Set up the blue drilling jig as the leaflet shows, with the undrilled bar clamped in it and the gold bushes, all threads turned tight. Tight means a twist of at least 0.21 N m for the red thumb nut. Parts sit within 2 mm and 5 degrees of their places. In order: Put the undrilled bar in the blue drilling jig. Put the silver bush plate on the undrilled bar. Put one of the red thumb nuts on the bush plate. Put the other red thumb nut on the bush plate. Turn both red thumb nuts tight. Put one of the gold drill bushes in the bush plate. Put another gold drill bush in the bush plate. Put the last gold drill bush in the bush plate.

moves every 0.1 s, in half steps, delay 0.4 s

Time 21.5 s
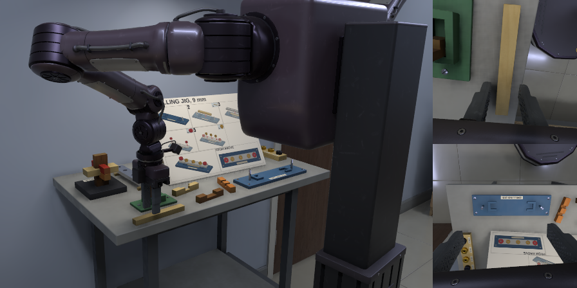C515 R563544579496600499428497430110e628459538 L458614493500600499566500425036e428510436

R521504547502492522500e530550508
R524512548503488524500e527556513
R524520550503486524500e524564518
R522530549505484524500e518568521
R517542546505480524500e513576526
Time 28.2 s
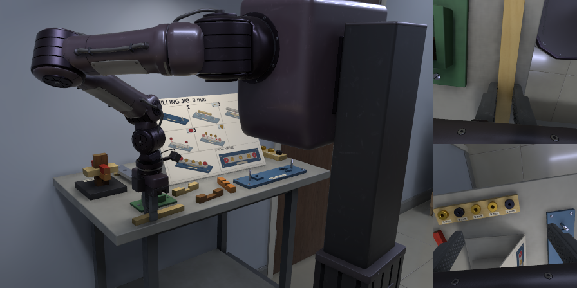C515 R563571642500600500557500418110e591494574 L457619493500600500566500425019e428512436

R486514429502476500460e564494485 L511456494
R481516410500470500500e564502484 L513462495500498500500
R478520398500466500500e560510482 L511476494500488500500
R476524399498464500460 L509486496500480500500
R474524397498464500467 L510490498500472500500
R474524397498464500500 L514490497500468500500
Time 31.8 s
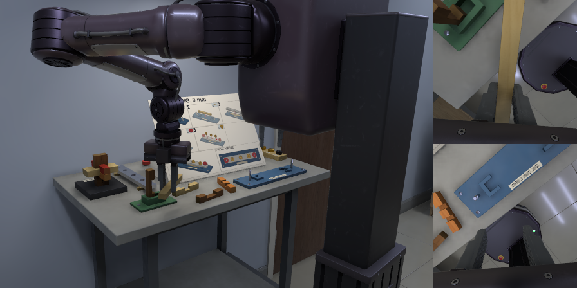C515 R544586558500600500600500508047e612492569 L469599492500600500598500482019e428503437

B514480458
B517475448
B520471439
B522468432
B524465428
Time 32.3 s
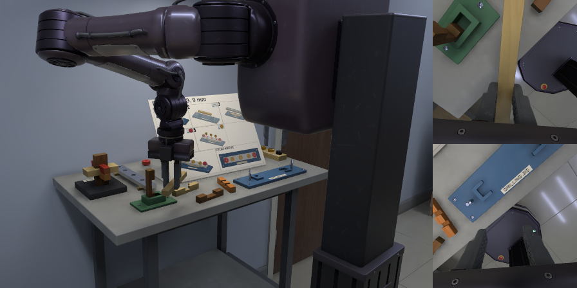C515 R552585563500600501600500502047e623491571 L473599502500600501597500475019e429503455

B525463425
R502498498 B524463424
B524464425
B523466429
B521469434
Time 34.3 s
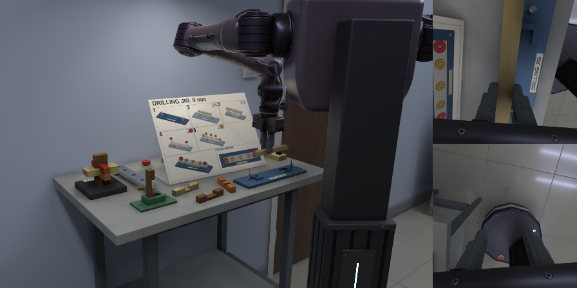C515 R644585589500600500581500442047e704491554 L545599587500600500563500423019e478503572

L496512480
L495526462
L495538454500502500500
L494546458
L494546471
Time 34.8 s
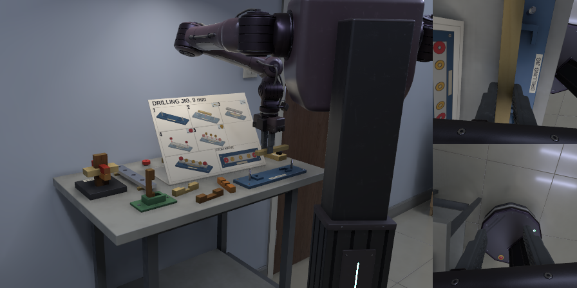C515 R644585589500600500581500442047e704491554 L545599587500600500563500423019e478504572

L497542486
L499532494
L497522496
L500516498
L500514498
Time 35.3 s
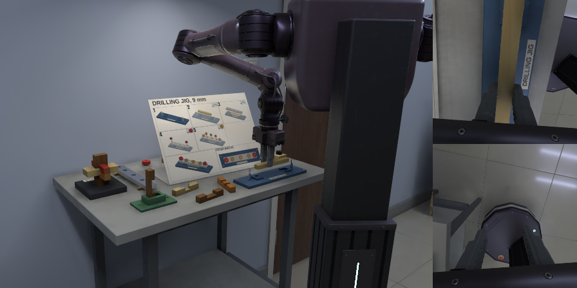C515 R644585589500600500581500442047e704491554 L544611577500600500563500422019e478511571

L498510498
hold
hold
L500500498500500500512
hold
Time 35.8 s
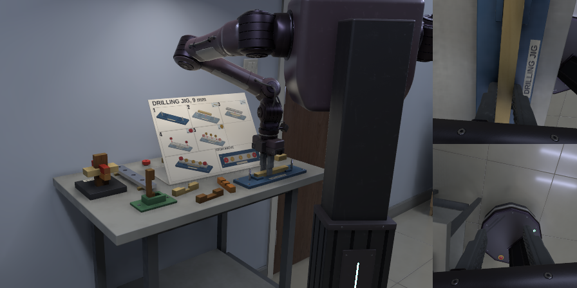C515 R644585589500600500581500442047e704491554 L544616577500600500562500422019e478514570

hold
hold
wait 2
L498488498e498488502
L498466498e496476503
L495450497
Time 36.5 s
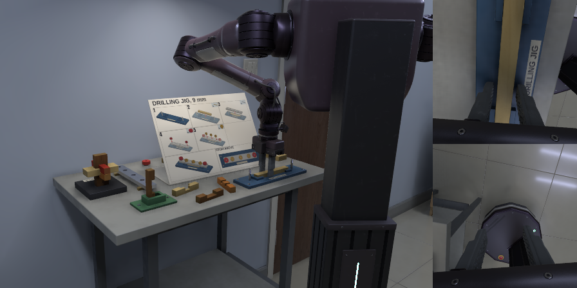C515 R644585589500600500581500442047e704491554 L544617577500600500563500422031e479514571

L489444494
L478452492500496500523
L467466486500488500500
L445478480500478500500
L417486473500468500500
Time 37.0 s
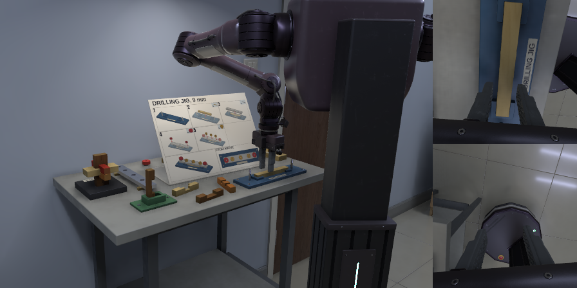C515 R644585589500600500581500442047e704491554 L544609577500600500563500422031e476508570

L400488466500464500500
L393488464500462500500
L395488461500462500500
L397490463500462500500
L395490465500462500500
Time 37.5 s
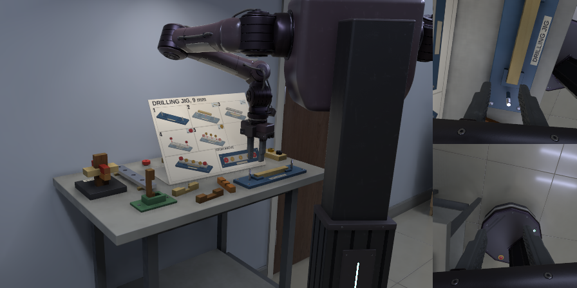C515 R644585589500600500581500442047e704491554 L529601572500600500577500436051e460504551

L395488465500462502500
L397488465500462502500
L397488465500464500500e516500381
L395488463498464500500e520506394
L397488463498462500500e520494417
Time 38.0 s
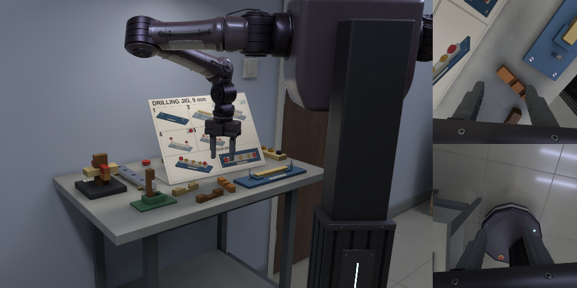C515 R644585589500600500581500442047e704491554 L500598562501600500594500467054e450501511

L397488465500462502500e522484437
L397490465500462502500e521478451
L399490473500462500500e514482469
L401494485500464500500
L409502503500464502500
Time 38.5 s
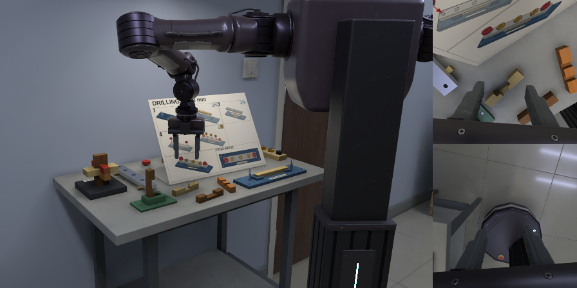C515 R644585589500600500581500442047e704491554 L471595552501600500600499502054e456500484

L421510525500462502500
L439516542498464502500
L455518552498470500500
L466522554500474502500
L469526553502474502500
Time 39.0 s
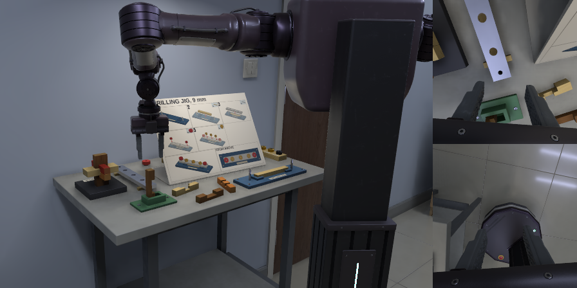C515 R644585589500600500581500442047e704491554 L444594549500600501593500537054e456498483

L477532539500480502500
L487540525500490502500
L494544511
L499542504
L502532500
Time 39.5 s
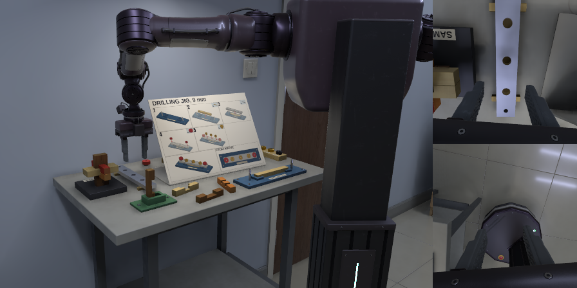C515 R644585589500600500581500442047e704491554 L432601563500600500579500561054e451500501

hold
L502500498
hold
hold
hold
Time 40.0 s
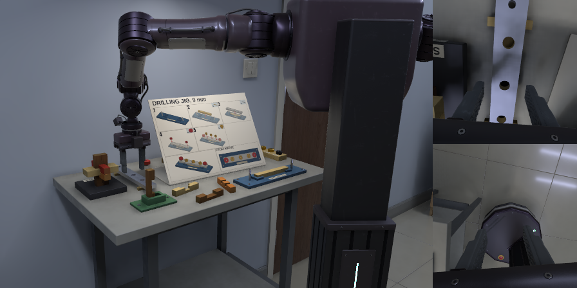C515 R644585589500600500581500442047e704491554 L431612566500600500578500563054e450501507

hold
L506496499
hold
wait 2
L500510498500498498500
L499522496
